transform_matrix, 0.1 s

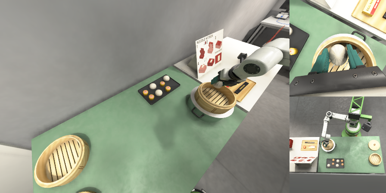R 710 -388 188, 39 -29 -87, -61 -80 0, 47. Base. Head -24 52. Camera 511 164 577, 56 -25 -79, -41 -91 0
matrix: 0.697 -0.605 0.385 0.710 -0.529 -0.796 -0.294 -0.388 0.485 0.001 -0.875 0.188; gripper: 0.047
base: 0.000 0.000 0.000
head: -0.417 0.909

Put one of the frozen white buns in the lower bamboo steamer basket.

matrix: 0.697 -0.605 0.385 0.710 -0.529 -0.796 -0.294 -0.387 0.485 0.001 -0.875 0.170; gripper: 0.046
head: -0.415 0.910
